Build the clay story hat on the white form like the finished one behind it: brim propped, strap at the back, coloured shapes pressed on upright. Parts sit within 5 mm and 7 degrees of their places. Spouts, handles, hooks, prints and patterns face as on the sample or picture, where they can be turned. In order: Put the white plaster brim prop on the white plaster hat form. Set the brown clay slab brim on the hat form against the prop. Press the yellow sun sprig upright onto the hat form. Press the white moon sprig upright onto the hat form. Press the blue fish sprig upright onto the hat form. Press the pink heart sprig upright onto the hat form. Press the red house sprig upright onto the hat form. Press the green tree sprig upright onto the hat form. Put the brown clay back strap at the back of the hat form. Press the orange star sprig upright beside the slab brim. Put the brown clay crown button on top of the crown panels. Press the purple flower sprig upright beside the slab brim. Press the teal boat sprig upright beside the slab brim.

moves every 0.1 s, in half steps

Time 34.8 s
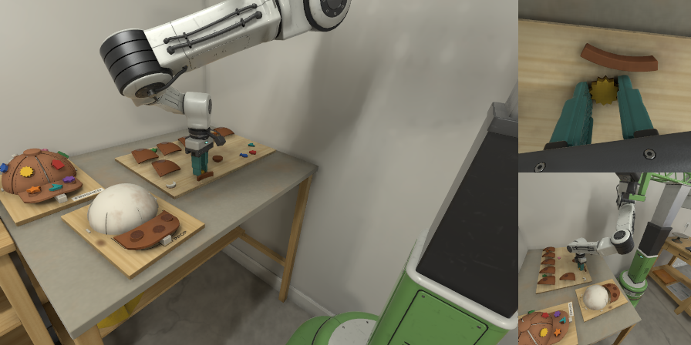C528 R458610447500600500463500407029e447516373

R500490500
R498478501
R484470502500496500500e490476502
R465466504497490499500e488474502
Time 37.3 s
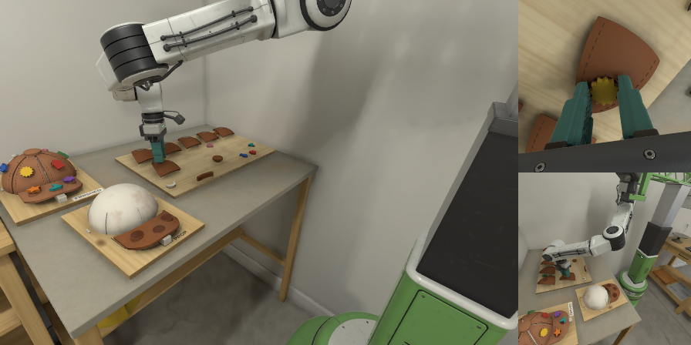C528 R423602451509599493511492401029e443513383

R502524499
R503528497e501508504
R502520499
R502504499
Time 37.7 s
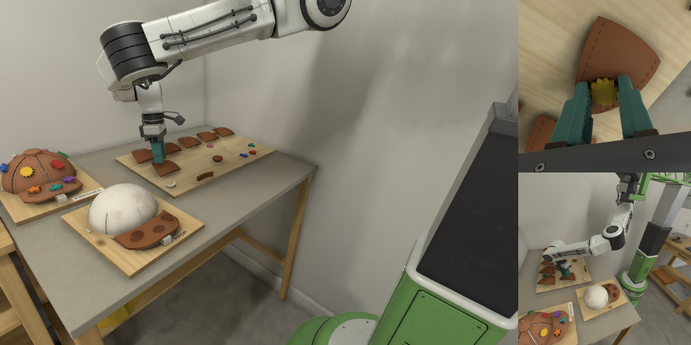C528 R423603451509599493511492401029e442513383

R500486500
R500470500
R500462500
R500468500
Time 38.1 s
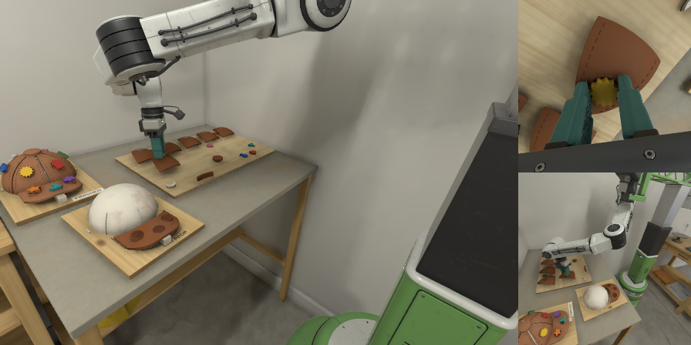C528 R423598451508599493511492401029e442511382

R500482500
hold
hold
R502490495
R502478487503500501500
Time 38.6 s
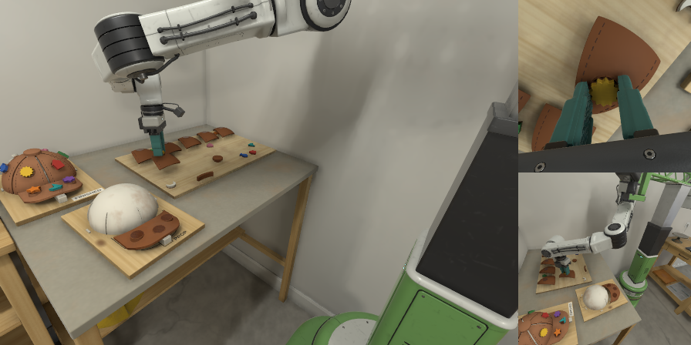C528 R423596451509599493511492401029e442509381

R502464470508504504500
R503452454513506508500e519468423
R505444437520510510500e536464393
R508444423524512513500
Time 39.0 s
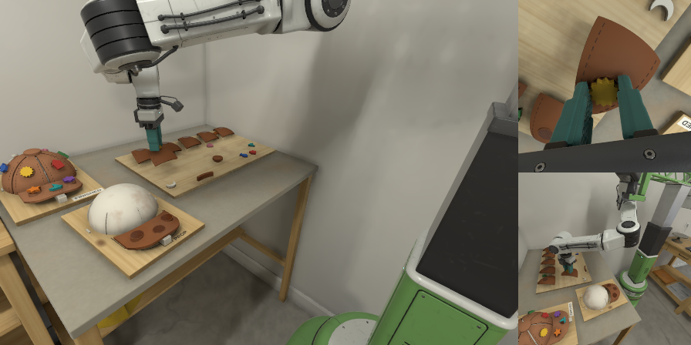C528 R424587442503600502507502400029e446503365

R509448414526514514500
R508454410525514516500
R507460408525514516500
R508464406525512516500e617492394
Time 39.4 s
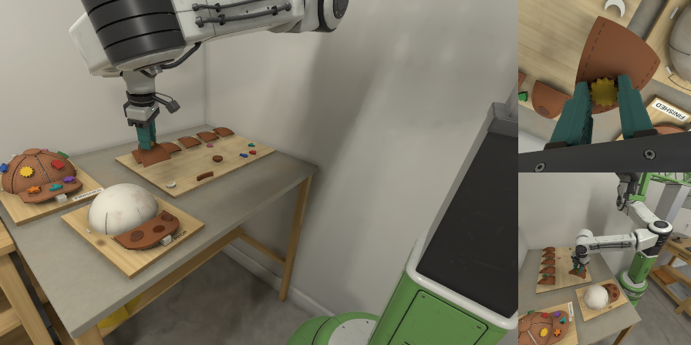C528 R425577423493598521495521402029e465500339

R510470403526512518500e629496404
R509476401524512519500
R509484401524512519500
R508490399524512519500
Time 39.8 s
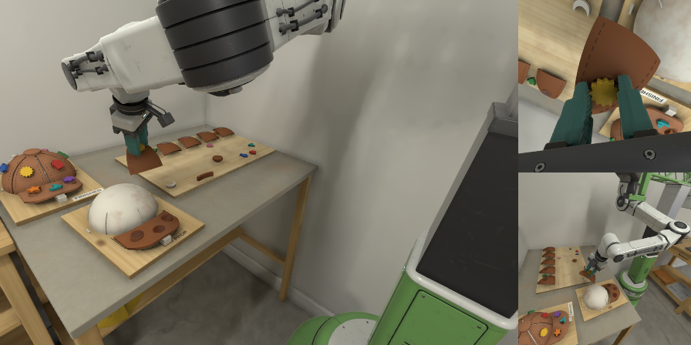C528 R427572405484592537485534407029e493502321

R508500399525512521500
R506510400523512522500
R506524404521512522500
R506534411521512522500
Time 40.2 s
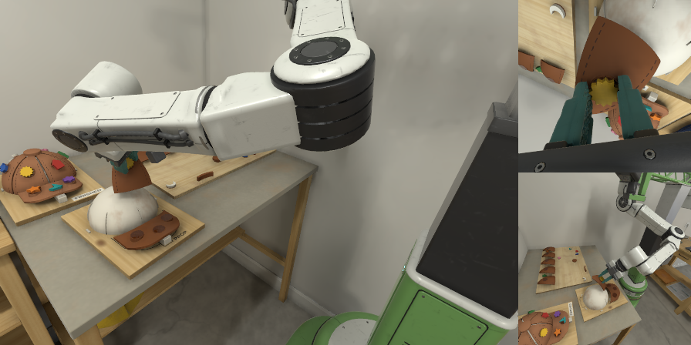C528 R429573381473579555470548417029e520515319

R506544428520510520500
R502548446515508518500
R500540466509506514500
R500526481505502509500e509524514
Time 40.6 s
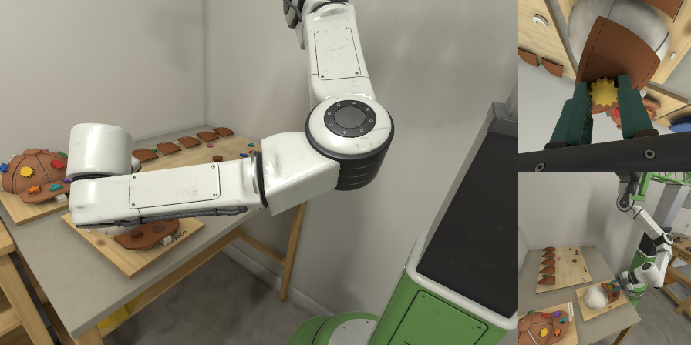C528 R429582369468568566458552426029e530529326

R500512494
R499504498501500502500
hold
hold
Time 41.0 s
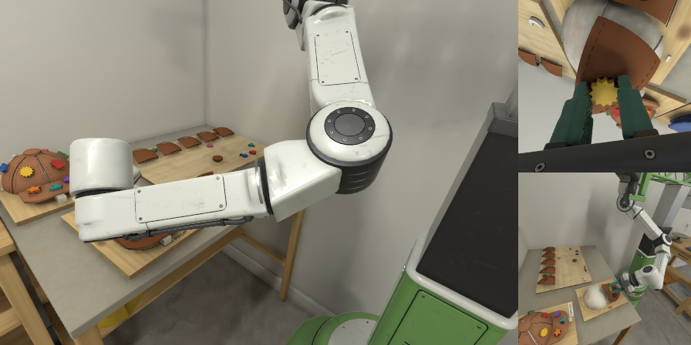C528 R429584368466566567457552426029e530530326

hold
R501506502
R501518502501500497500
R501530502
R499536503
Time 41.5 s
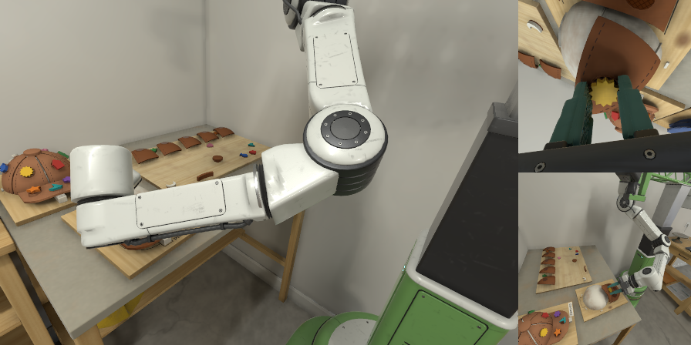C528 R429588368467566567458553427029e529532327

R498532507
R495524510
R496516508
R498512505
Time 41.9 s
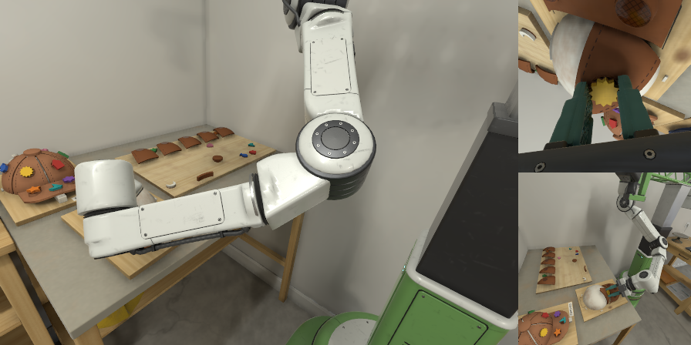C528 R428593370467566567458553427029e528535330

R500510500
R502508499
hold
hold
